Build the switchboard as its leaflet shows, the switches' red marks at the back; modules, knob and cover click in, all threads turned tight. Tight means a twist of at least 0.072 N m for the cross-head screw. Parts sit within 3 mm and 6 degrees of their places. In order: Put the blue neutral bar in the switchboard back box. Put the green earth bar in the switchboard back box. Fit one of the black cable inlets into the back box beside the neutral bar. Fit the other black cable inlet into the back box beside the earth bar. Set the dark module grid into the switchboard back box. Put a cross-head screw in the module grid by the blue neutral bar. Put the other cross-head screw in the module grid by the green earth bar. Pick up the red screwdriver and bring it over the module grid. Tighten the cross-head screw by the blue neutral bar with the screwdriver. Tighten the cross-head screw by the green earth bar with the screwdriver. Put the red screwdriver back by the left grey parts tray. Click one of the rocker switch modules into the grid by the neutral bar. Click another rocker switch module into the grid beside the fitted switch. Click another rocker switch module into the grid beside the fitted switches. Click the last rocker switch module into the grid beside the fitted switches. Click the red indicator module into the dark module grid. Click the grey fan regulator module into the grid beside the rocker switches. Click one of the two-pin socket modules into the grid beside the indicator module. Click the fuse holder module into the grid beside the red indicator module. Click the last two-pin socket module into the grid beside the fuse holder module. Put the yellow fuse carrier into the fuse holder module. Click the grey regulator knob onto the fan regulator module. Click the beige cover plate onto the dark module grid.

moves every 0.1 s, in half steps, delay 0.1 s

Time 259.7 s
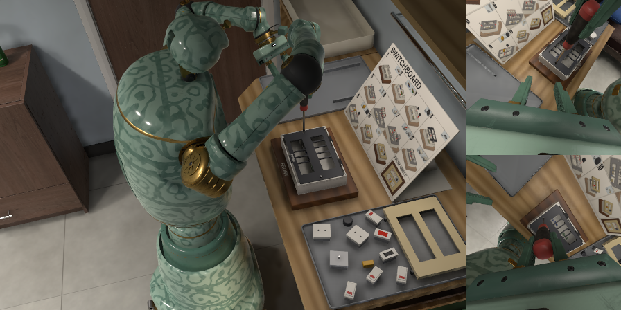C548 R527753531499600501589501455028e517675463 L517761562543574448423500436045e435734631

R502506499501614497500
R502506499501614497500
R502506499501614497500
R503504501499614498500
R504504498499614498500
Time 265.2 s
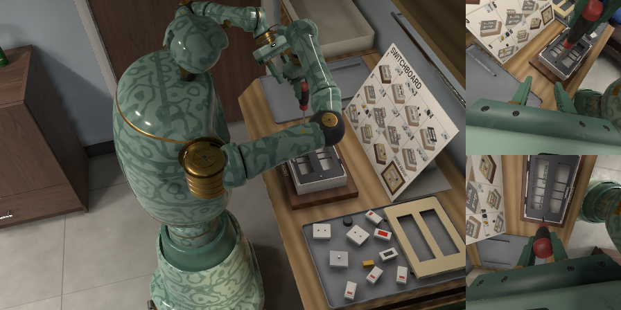C548 R527752531500600501407500463028e535718462 L517761562543574448423500436045e435734631

R501504497498616501500
R498504496498616501500
R499504498499614503500
R499506498499614503500
R497506499499614503500
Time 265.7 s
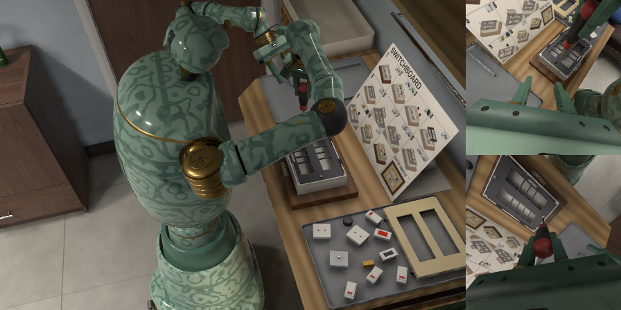C548 R527752531500600502422499562028e534705459 L517761562543574448423500436045e435734631

R497506499499614503500
R498508501500614504500
R498506501500616504500
R498506501502616504500
R496506502502614504500
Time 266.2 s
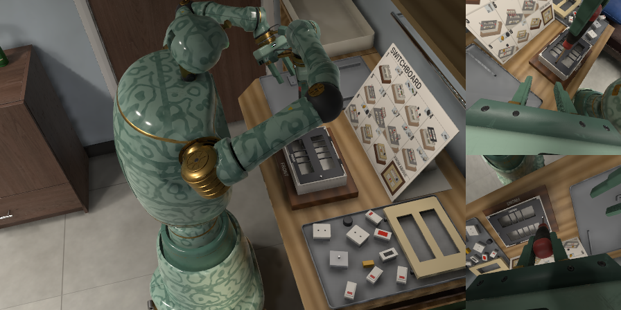C548 R527752531500600501515499599028e530693458 L517761562543574448423500436045e435734631

R496506502502614504500
R498506501503614501500
R498506501503614501500
R498506501503614501500
R499506503503614501500
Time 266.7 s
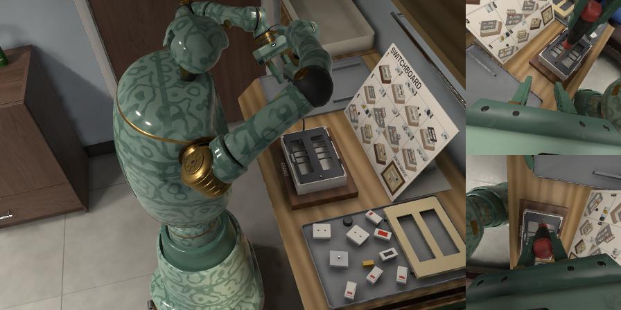C548 R527752530500600501593499537028e524681460 L517761562543574448423500436045e435734631

R501506502503614501500
R501504502502616499500
R501506502502616499500
R501506502502614499500
R502504499504614498500
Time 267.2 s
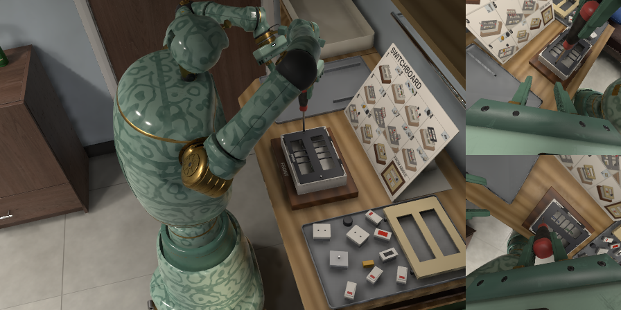C548 R526753531500600500578501438028e515672464 L517761562543574448423500436045e435734631

R502506499501614497500
R503506501501614497500
R503506501501614497500
R502504499501616497500
R502504499501616497500
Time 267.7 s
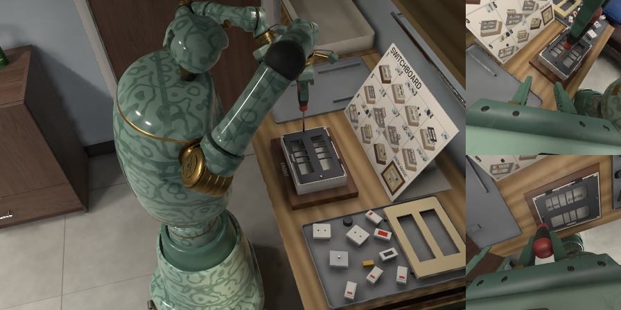C548 R526753531500600501485501401028e511669466 L517761562543574448423500436045e435734631

R502506499499588498500
R504506498499544498500
hold
hold
hold
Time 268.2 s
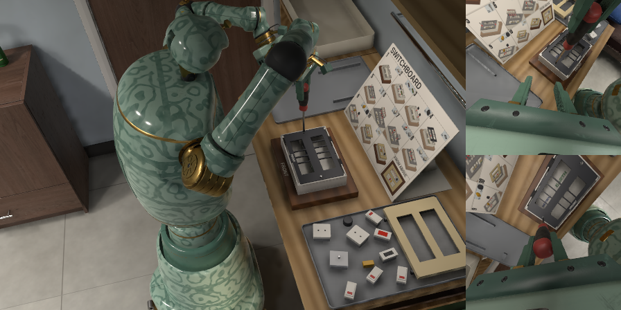C548 R526753531499600501447500415028e511670466 L517761562543574448423500436045e435734631

R501494497e507504495
R501486497498494496500e517508488
R501486497499454498500e548536475
R497494499500410500500e575572472
R500500500500392500500
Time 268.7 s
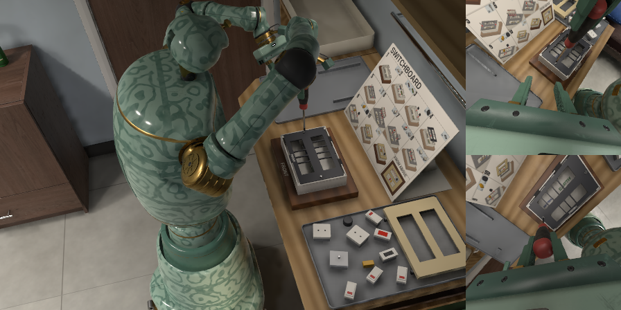C548 R526751531501600500478501402028e521678461 L517761562543574448423500436045e435734631

R503500501500390500500
R498498501499388498500
R498498501499388498500
R498500501497388499500
R500500500497388499500
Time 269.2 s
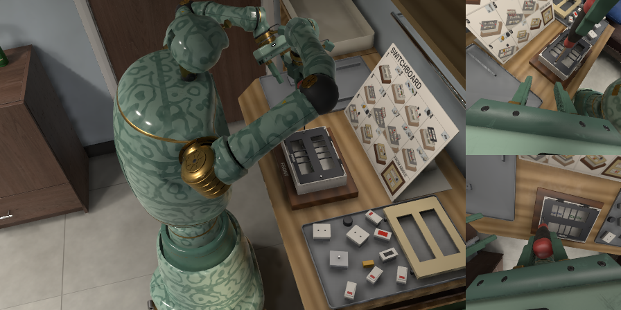C548 R527751531501600501573500432028e530691458 L517761562543574448423500436045e435734631

R498500501499388498500e522556499
R497500499500388500500
R499500498500388500500
R500500500499388498500
R498500501499388498500
